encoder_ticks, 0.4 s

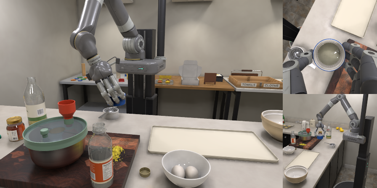R joints 16 34 18 108 -2 65 -60, 517 94 184, -24 38 -89, 84 54 0, 82, tips 0 -55 176, 30 43 178, 0 50 178, -30 41 178. Torso joints 931. Base. Camera 1283 506 445, -90 -33 -28, -35 94 0
2228,2438,2252,3272,2024,2783,1363,82,0,-55,176,30,43,178,0,50,178,-30,41,178,931,0,0,2048

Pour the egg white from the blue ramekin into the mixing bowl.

2252,2421,2221,3153,2010,2907,1409,67,0,-37,174,30,34,177,0,35,177,-30,34,177,931,0,0,2048
